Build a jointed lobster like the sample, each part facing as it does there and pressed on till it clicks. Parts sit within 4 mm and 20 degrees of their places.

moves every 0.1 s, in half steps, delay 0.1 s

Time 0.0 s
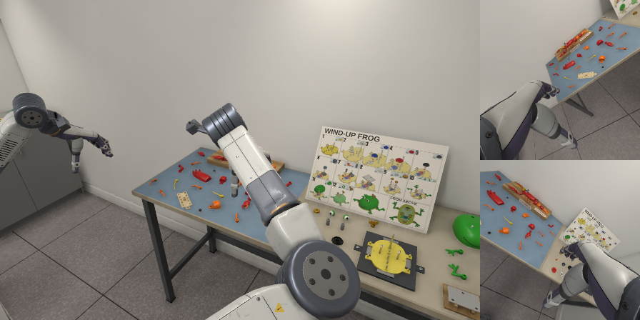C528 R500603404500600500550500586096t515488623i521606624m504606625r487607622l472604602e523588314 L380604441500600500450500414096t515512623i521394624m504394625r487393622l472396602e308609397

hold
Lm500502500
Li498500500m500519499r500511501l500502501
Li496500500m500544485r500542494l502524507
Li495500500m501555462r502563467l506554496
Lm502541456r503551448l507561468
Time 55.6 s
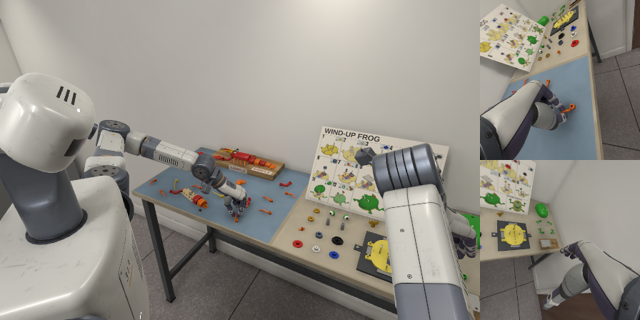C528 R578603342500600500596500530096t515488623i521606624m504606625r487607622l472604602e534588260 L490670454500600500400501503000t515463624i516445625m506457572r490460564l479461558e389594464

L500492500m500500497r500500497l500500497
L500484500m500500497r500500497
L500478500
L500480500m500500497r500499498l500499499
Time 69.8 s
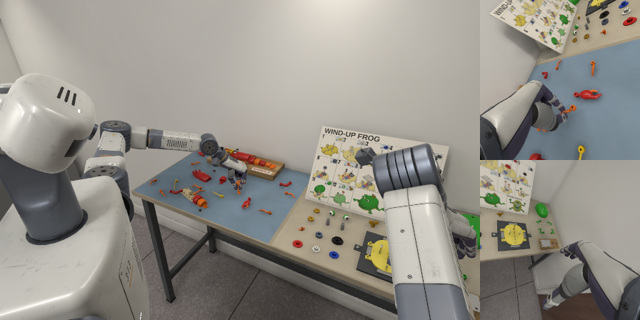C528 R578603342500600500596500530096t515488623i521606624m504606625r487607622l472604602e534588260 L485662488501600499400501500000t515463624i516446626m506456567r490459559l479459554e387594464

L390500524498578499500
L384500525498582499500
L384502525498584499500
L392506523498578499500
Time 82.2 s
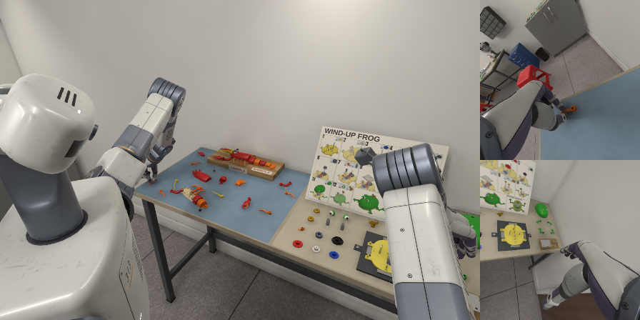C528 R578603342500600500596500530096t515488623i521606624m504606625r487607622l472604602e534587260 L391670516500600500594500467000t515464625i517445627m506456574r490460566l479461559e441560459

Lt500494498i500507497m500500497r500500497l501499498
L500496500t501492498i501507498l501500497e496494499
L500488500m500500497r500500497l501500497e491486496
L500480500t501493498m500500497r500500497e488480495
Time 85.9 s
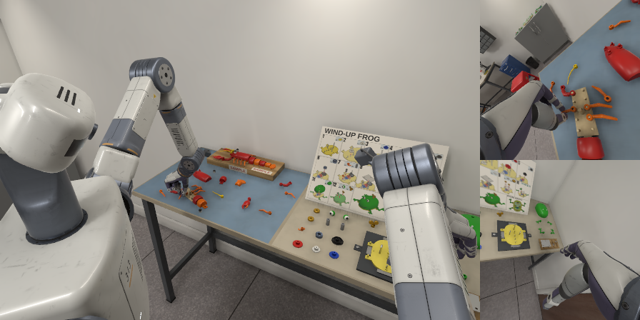C528 R578603342500600500596500530096t515488623i521606624m504606625r487607622l472604602e534587260 L433668485500600500585500447000t515463625i516446626m506456567r490459559l479459554e435543450

Le478508511
Le476506511
L498502501
Le485504506
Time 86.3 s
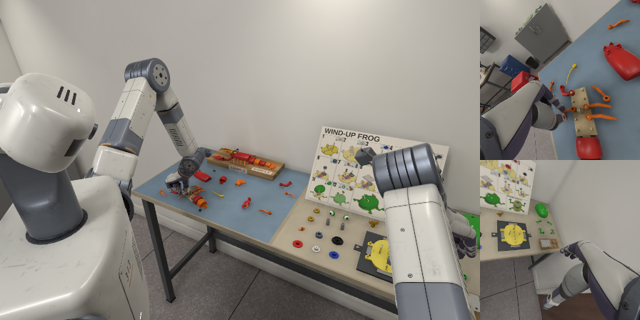C528 R578602342500600500596500530096t515488623i521606624m504606625r487607622l472604602e534587260 L433668485500600500585500447000t515463625i516446626m506456567r490459559l479459554e431544452

hold
hold
hold
Lt500497499i500504499
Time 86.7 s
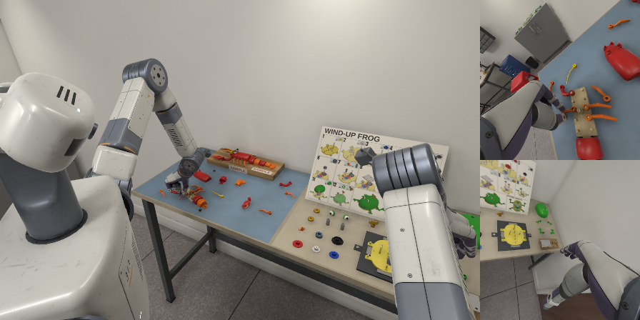C528 R578603342500600500596500530096t515488623i521606624m504606625r487607622l472604602e534587260 L433668485500600500585500447000t515463625i516446626m506456567r490459559l479459554e430544452

Lt499500500i500501500
Lt500502500i500498500
Lt500504500i499496500
Lt501504500i500495500
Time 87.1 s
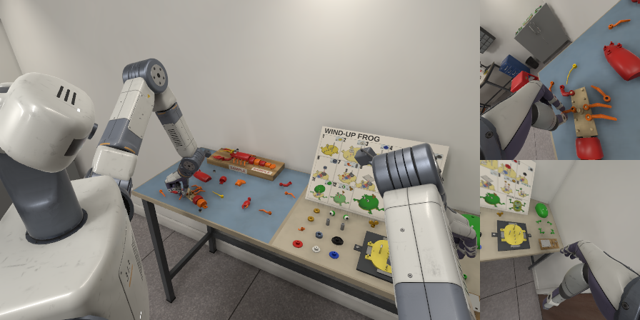C528 R578603342500600500596500530096t515488623i521606624m504606625r487607622l472604602e534587260 L433668485500600500585500447000t515466625i516446626m506456567r490459559l479459554e430544452

Li499495500
Lt501500500i499492500m500500502r500500501l500500501
Lt500498500i499493500m500500504r500500503l500500502
Li500497499m500500505r500500504
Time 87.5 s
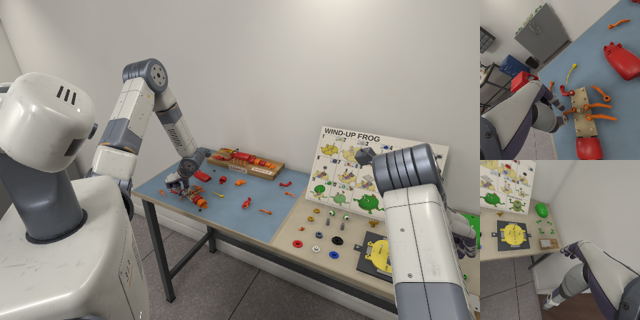C528 R578603342500600500596500530096t515488623i521606624m504606625r487607622l472604602e534587260 L433668485500600500585500447003t515467625i515440626m506456570r491459561l478459555e430544452

Lm500500505
L502500499m500500502l500500502
Lm500500502r499500502e488504503
L503496497e478504504
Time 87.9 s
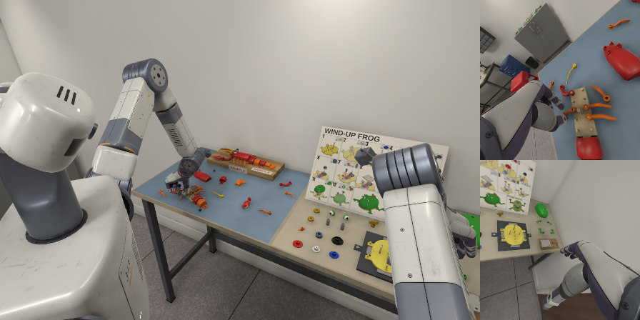C528 R578603342500600500596500530096t515488623i521606624m504606625r487607622l472604602e534587260 L433668485499600500585501447002t515466625i516440626m506456573r490459564l478459557e430544452

L501490498r500500502l500501501e471500502
L499486498t500502500i500498500e471496500
L498484501e473494500
L507486502503500497500l501500501e471500502
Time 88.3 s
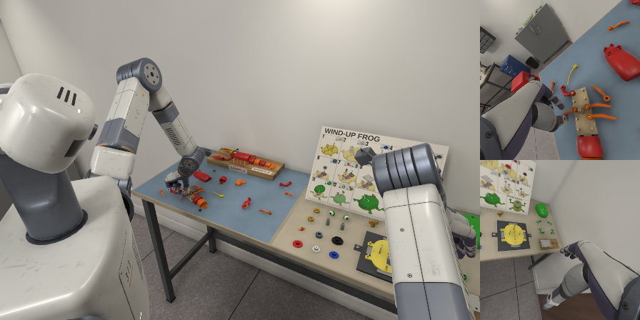C528 R578602342500600500596500530096t515488623i521606624m504606625r487607622l472604602e534587260 L433665485500600500585500447005t515468625i516439626m506456574r490459566l478460558e424544453

L521492507510500493500l501500501e478504504
L529498508518500489500e482512509
L534500511521500488500l500501501e479518512
L529500508518500489500e479518512
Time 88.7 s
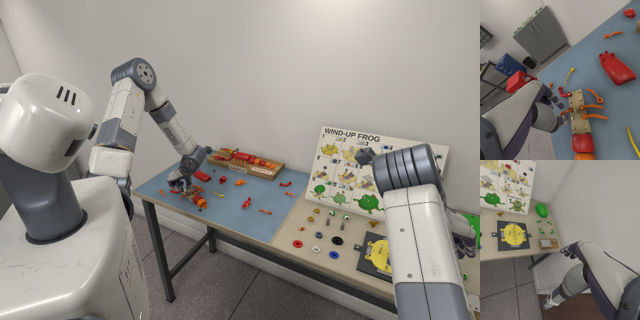C528 R578603342500600500596500530096t515488623i521606624m504606625r487607622l472604602e534587260 L438665486506599509585500447005t515468625i516439626m506456574r490459566l479461559e420545454

hold
hold
hold
hold
L500514500
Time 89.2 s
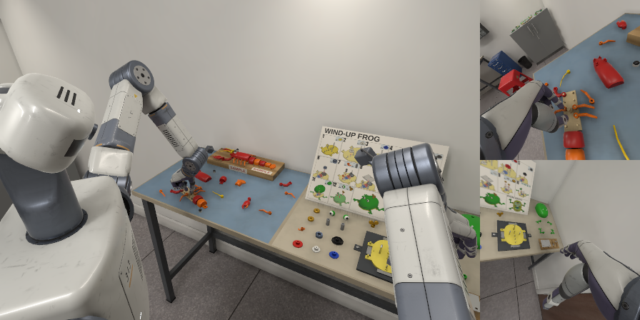C528 R578603342500600500596500530096t515488623i521606624m504606625r487607622l472604602e534587260 L440665487508599513585500447005t515468625i516439626m506456574r490459566l479461560e418547455

L498526501500498500500
L498530501e488536522
L500524500e473538522
L502518499e473530516
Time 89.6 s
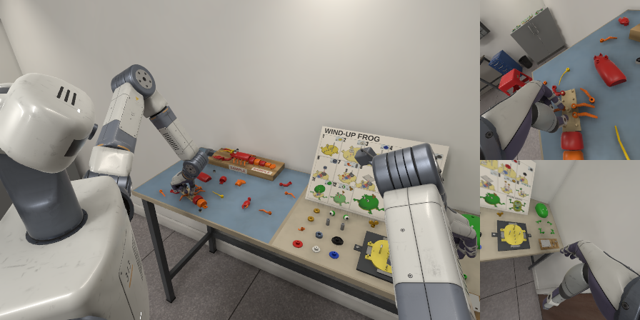C528 R578602341500600500596500530096t515488623i521606624m504606625r487607622l472604602e534587260 L440668487508599515585501448005t515468625i516440625m506456574r490459566l479461560e417551458

Li499498500
hold
hold
Li499497501
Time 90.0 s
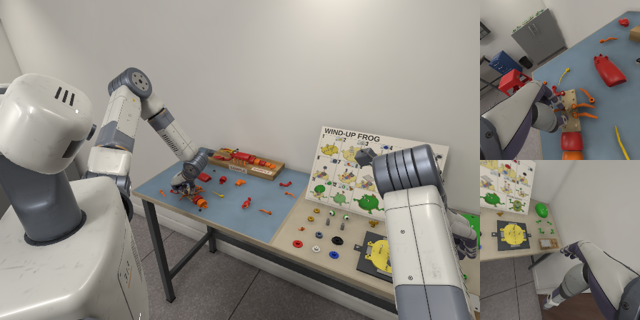C528 R578603341500600500596500530096t515488623i521606624m504606625r487607622l472604602e534587260 L439668487507599515585501448004t515468625i516440625m506456574r490459566l479461560e415553459

L501510498i499497501
L501500498i499496501
L502490499
L500480500i499497501
L499474504498510501500t500503499i500497500
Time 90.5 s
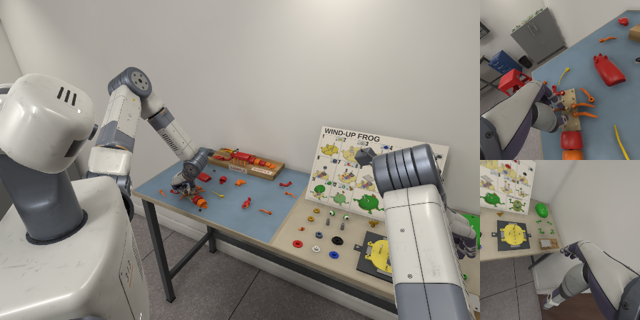C528 R578603342500600500596500530096t515488623i521606624m504606625r487607622l472604602e534587260 L440667487508599513585500448006t515468625i515437626m507456574r490459566l479461560e414551458

L500476513497528503500t500503500i500499500
L499484525495550504500
L500490537493570506500e488470479
L500494544493582506500e488472479
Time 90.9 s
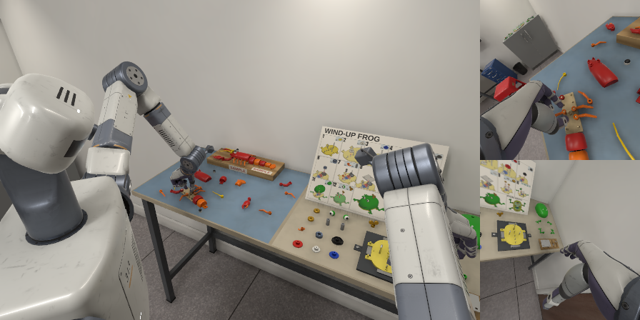C528 R578603342500600500596500530096t515488623i521606624m504606625r487607622l472604602e534587260 L440663490509599509572500431010t515471625i515436626m507456574r490459566l479461560e412546454

L499496548496590507500e485478484
L499498546496590509500e476488488
L499500546499592511500e469496492
L500502544498586509500
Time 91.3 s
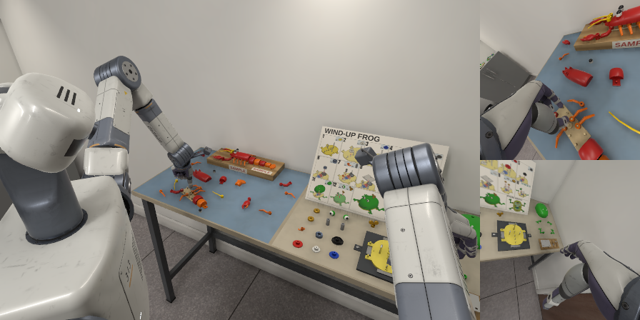C528 R578603341500600500596500530096t515488623i521606624m504606625r487607622l472604602e534587260 L440663498506600501523500403010t515471625i515436626m507456574r490459566l479461560e408543452

L501502539500578508500
L501502533502564506500
L501504525502550506500
L501504516501534504500
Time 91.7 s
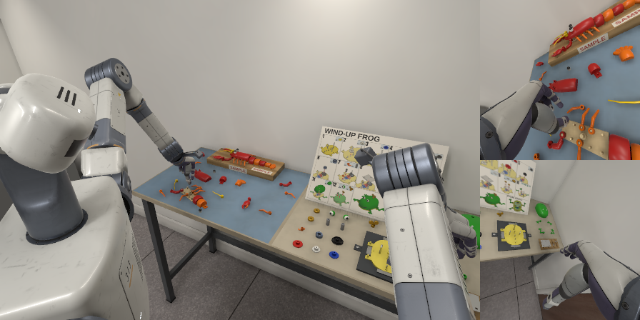C528 R578603342500600500596500530096t515488623i521606624m504606625r487607622l472604602e534587260 L440663505501600500474500403010t515471625i515436626m507456574r490459566l479461560e401545452

L500502508
hold
hold
L512510497
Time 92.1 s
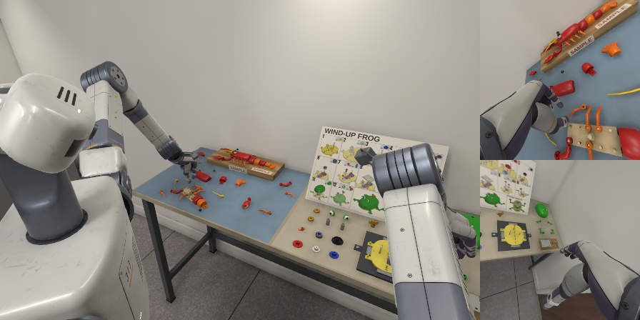C528 R578603342500600500596500530096t515488623i521606624m504606625r487607622l472604602e534587260 L440664507499600500464500407010t515471625i515436626m507456574r490459566l479461560e400546452

L523520493501500498500
L524528491
L517528495
L508524498
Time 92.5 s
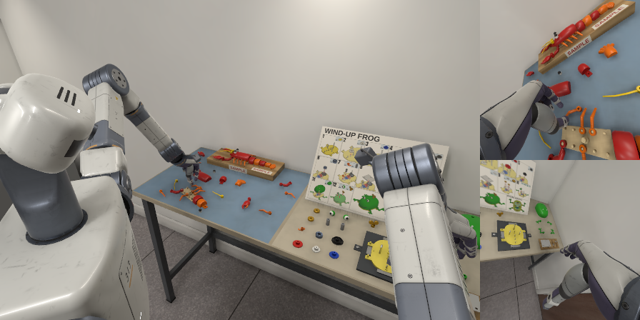C528 R578603342500600500596500530096t515488623i521606624m504606625r487607622l472604602e534587260 L443668506500600500464500407010t515471625i515436626m507456574r490459566l479461560e399550455

L502518499
L500510500
L500504500
hold
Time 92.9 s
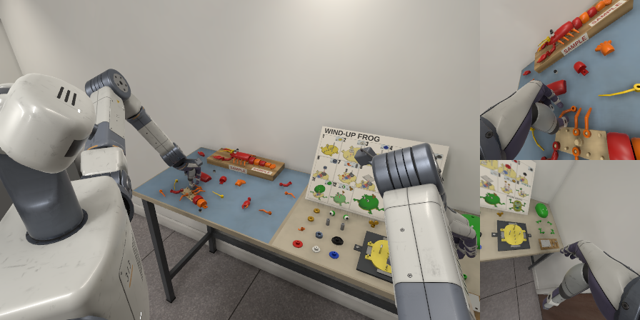C528 R578603342500600500596500530096t515488623i521606624m504606625r487607622l472604602e534587260 L444670506500600500464501407010t515471625i515436626m507456574r490459566l479461560e399553456

Lt500494500i501506500
hold
Lt500494500i501506500
Lt500494500i500506500
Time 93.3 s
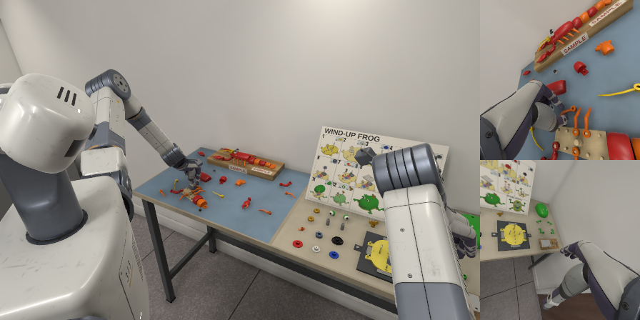C528 R578603342500600500596500530096t515488623i521606624m504606625r487607622l472604602e534587260 L444670506500600500464501407001t515465625i516441626m507456574r490459566l479461560e399553456

Lt500495500i500506500
Lt500495500i501506500
Lt500497499i501505499
Lt500493497i501508497m500500497r500500498l500499498
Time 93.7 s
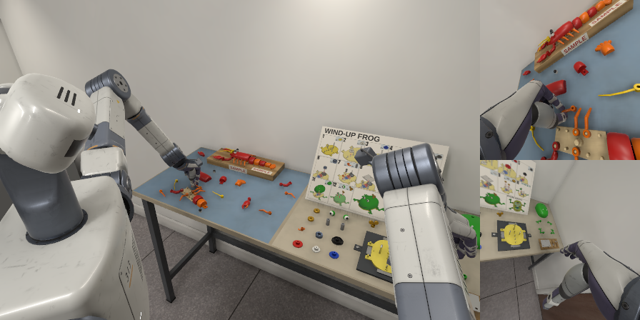C528 R578603342500600500596500530096t515488623i521606624m504606625r487607622l472604602e534587260 L444670506500600501464501407000t515463625i516445627m506456574r490459566l479461560e399553456

Li501506497r500500497l501500497
L500496500t501492497i501503498m500500497l501500497
L500490500i500502498m500500497r500500497l501500497
L500480500i500502498m500500497r500500497
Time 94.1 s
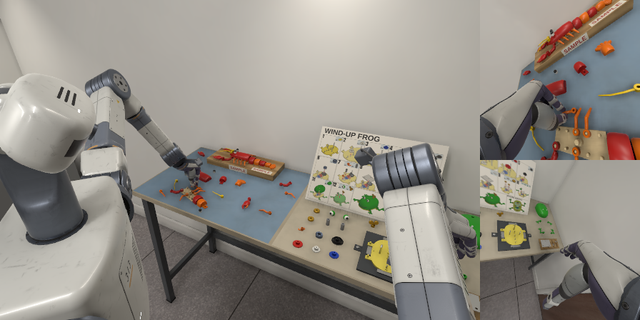C528 R578603342500600500596500530096t515488623i521606624m504606625r487607622l472604602e534587260 L444669506500600500464501407000t515465625i517448626m507456570r490460563l479461557e399552456

L499478498e513476488
L500482500m500500497r499499498l500499498e512480490
hold
hold
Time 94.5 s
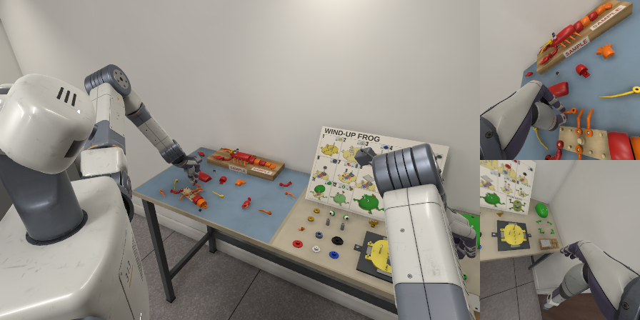C528 R578603341500600500596500530096t515488623i521606624m504606625r487607622l472604602e534587260 L444666505500600500464501407000t515465625i516448626m507456567r490459560l479460554e401549454

hold
L500500500
L498492494500492500500
L496480487500476500500
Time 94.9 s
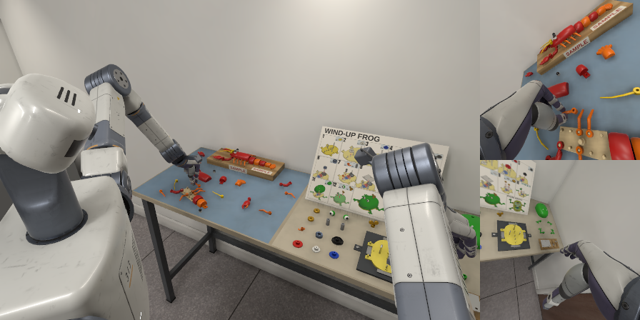C528 R578603342500600500596500530096t515488623i521606624m504606625r487607622l472604602e534587260 L444665505501600500467501406000t515465625i516448626m507456566r490459560l479460554e401548454

L493472477502456499500
L489478464502438499500
L489488455502424499500e559474489
L486498452502416501500e538494501
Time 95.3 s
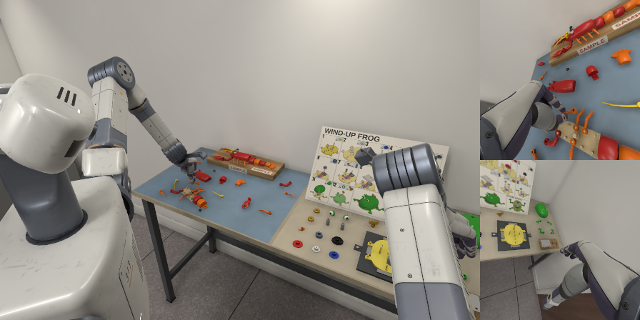C528 R578603341500600500596500530096t515488623i521606624m504606625r487607622l472604602e534587260 L442662499501600502508502400000t515465625i516448626m507456566r490459560l479460554e409542451

L486502452502414501500t502491498r500499499e524508510
L485502450501414502500
L485502450501416502500
L486500452501416502500
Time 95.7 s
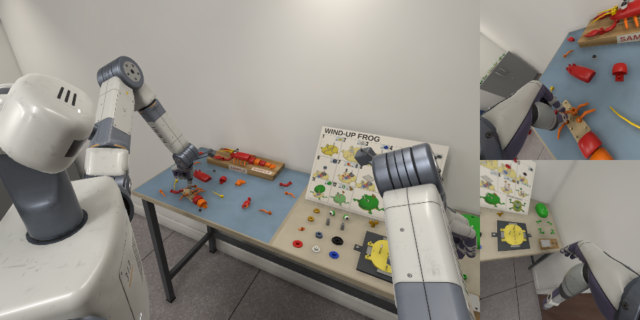C528 R578603342500600500596500530096t515488623i521606624m504606625r487607622l472604602e534587260 L439662490499600503554504416000t515465625i516448626m507456566r490458559l479460554e413544453

L487504456501420502500e520522517
L489508462501428502500
L491516469501440502500
L493522477501454502500
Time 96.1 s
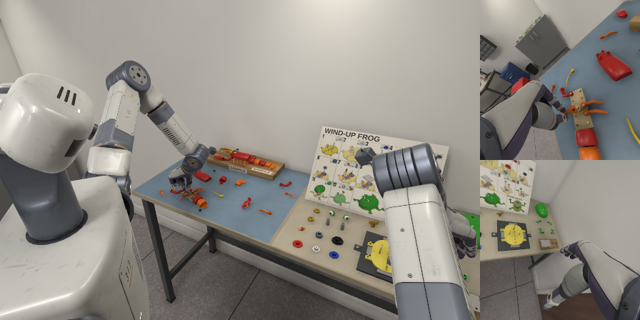C528 R578603342500600500596500530096t515488623i521606624m504606625r487607622l472604602e534587260 L436664482496600503588505454000t515465625i516448626m507456566r490458559l479460554e416549456

L496522485501470502500
L498514492
hold
hold
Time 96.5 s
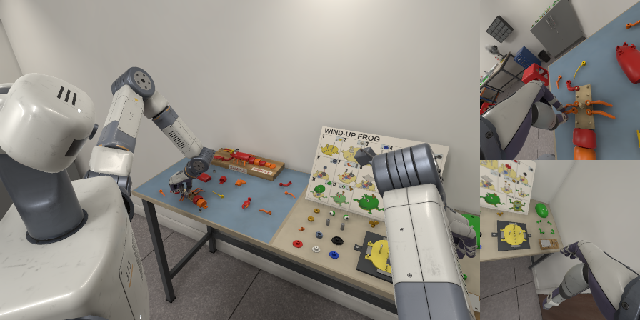C528 R578603342500600500596500530096t515488623i521606624m504606625r487607622l472604602e534587260 L436666481495600503592506462000t515465625i516448626m507456566r490458559l479460554e417552459

hold
L500500500499504498500
L499500498499506498500
L499502498
L499504498
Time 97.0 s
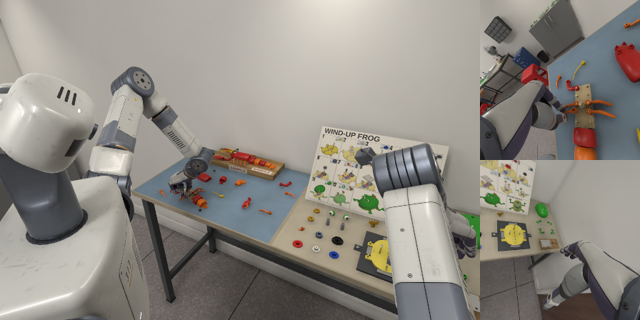C528 R578603342500600500596500530096t515488623i521606624m504606625r487607622l472604602e534587260 L436666480496600503591505460000t515465625i516448626m507456566r490458559l479460554e417552458

L500506500
L502506499
L502506499
L500504500
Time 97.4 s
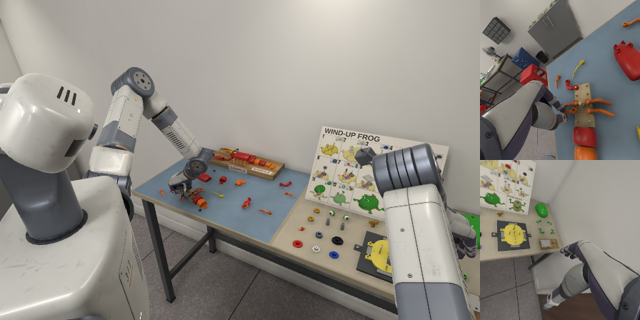C528 R578603342500600500596500530096t515488623i521606624m504606625r487607622l472604602e534587260 L436667480496600503591505460000t515465625i516448626m507456566r490458559l479460554e417553459

L501504502
hold
hold
L500502500
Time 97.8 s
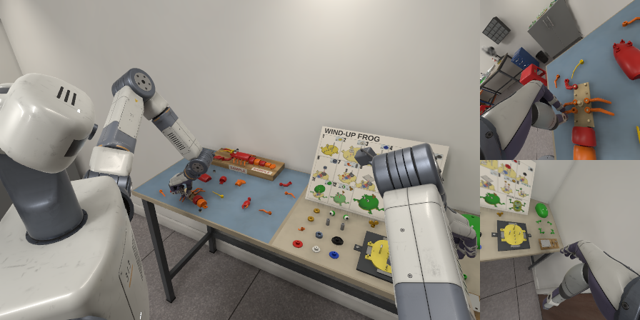C528 R578603342500600500596500530096t515488623i521606624m504606625r487607622l472604602e534587260 L436668480496600503591505460000t515465625i516448626m507456566r490458559l479460554e417553459

hold
hold
hold
Lt502493498i500501499
Lt501498499i500501500
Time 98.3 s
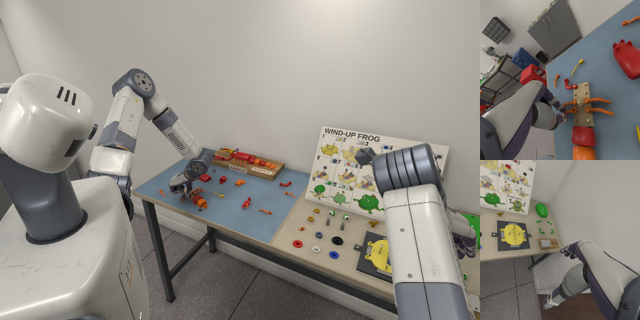C528 R578603342500600500596500530096t515488623i521606624m504606625r487607622l472604602e534587260 L436668480496600503591505460000t515465625i516448626m507456566r490458559l479460554e417554459

Lt500501500i500499500
Lt500503500i500497501
Lt500505500i499495501
Lt500504499i499490500m500500504r500501503l500500502
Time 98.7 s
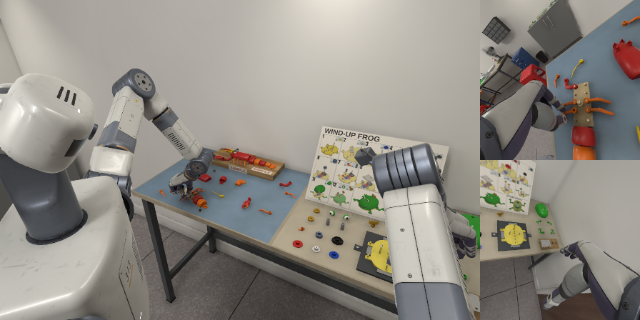C528 R578603342500600500596500530096t515488623i521606624m504606625r487607622l472604602e534587260 L436668480496600503591505460002t515468625i516446626m507456566r490458559l479460554e417554459

Lt500501499i499493499m500500506r500502503l500501504
Lt500497500i500496499m500500506r500502504
Lt500496500m500501503r500501503l501501503
L502500499m500500502l500500502
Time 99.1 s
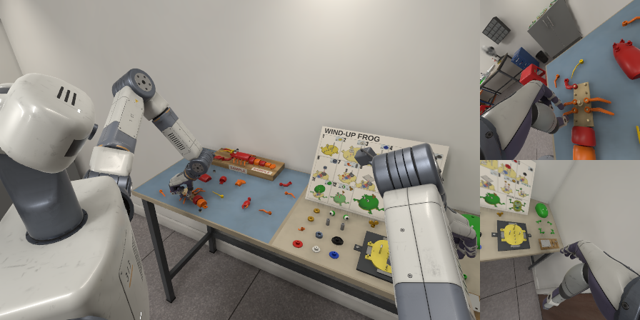C528 R578603342500600500596500530096t515488623i521606624m504606625r487607622l472604602e534587260 L436668480496600503591505460003t515467625i516440626m507457573r490460564l479461558e417554459

L506498498r500500502
L506494498r500500502l500500501
L501488498t500502500i500498500
L499484498
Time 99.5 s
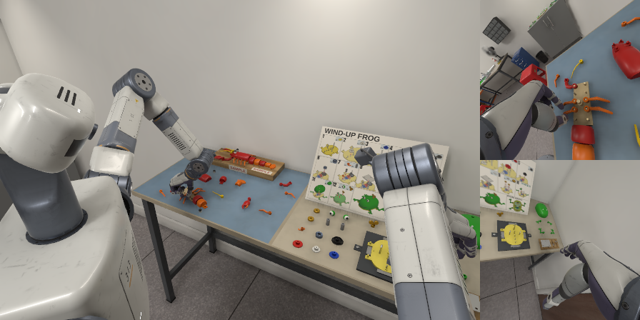C528 R578603342500600500596500530096t515488623i521606624m504606625r487607622l472604602e534587260 L437667480496600503591505460003t515467625i516440626m507456574r490460566l478461559e417553459

L500484500500504500500
L502490501500524494500
L506496505500548485500i499500500e479466479
L507498504498564478500
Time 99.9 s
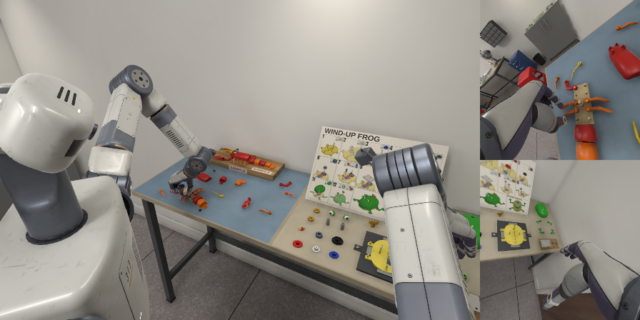C528 R578603342500600500596500530096t515488623i521606624m504606625r487607622l472604602e534587260 L438665481502600503582500443006t515468625i516438626m507456574r490460566l478461559e415549456

L506498505497566476500
L506500505495566476500
L507500508492564479500e436486479
L509500508490566480500
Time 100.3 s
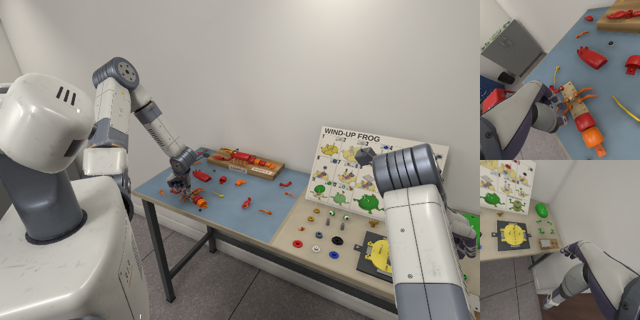C528 R578603341500600500596500530096t515488623i521606624m504606625r487607622l472604602e534587260 L439665481515599496554489417006t515468625i515438626m507456574r490460566l478461559e406543452

L509500508489560482500
L506500505492542488500
hold
hold
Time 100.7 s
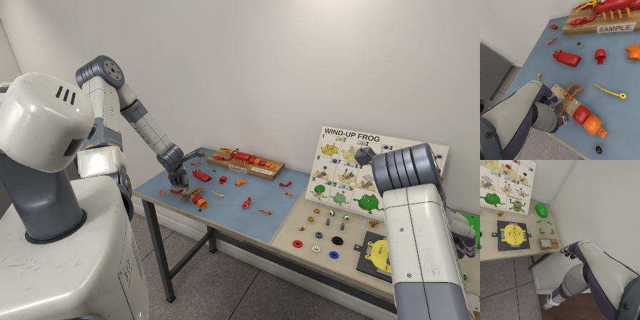C528 R578603342500600500596500530096t515488623i521606624m504606625r487607622l472604602e534587260 L441665482521597485526480406006t515468625i515438626m507456574r490460566l478461559e399542449

hold
hold
L491500498509476510500t500511500i500489500
L485502498519454522500t500515500i500485500
L482502497523438531500e539536534
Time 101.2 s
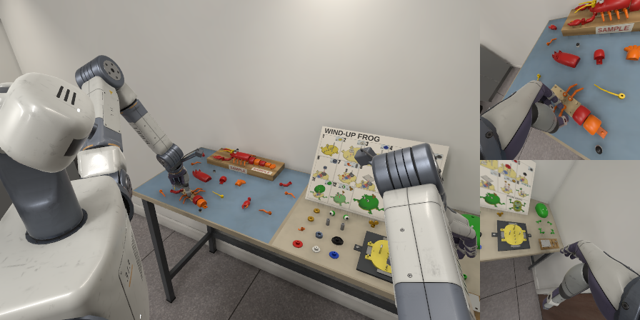C528 R578603342500600500596500530096t515488623i521606624m504606625r487607622l472604602e534587260 L440665482518598490535484408013t515473625i515433626m507456574r490460566l478461559e400544451

L482504497522436533500e550546542
L482504497518434534500t500502500e552552543
L483504499514438533500
L487510500507458523500
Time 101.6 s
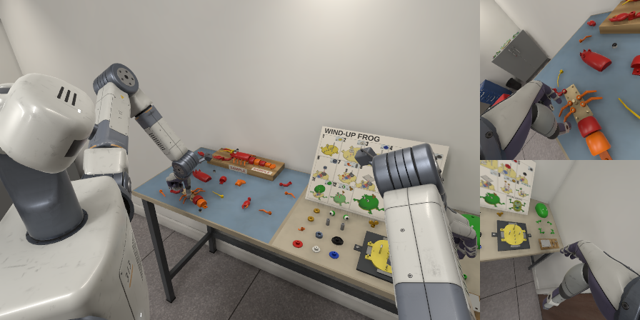C528 R578603342500600500596500530096t515488623i521606624m504606625r487607622l472604602e534587260 L436665482498600508571507430028t515483625i515423626m507456574r490460566l478461559e409553459

L494516500
L496518499
L498514501
L497508503
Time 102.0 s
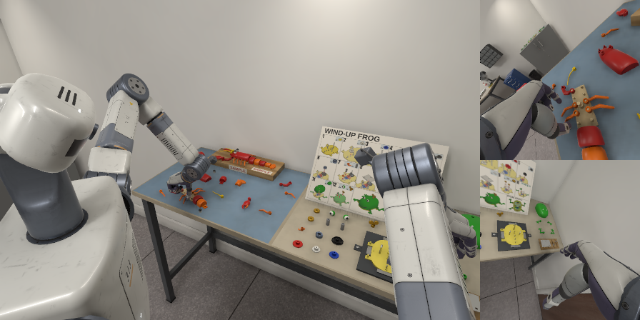C528 R578603342500600500596500530096t515488623i521606624m504606625r487607622l472604602e534587260 L434668482489599509579514440028t515483625i515423626m507456574r490460566l478461559e411558461

L497504505
L493500506
L493498504
L495498504
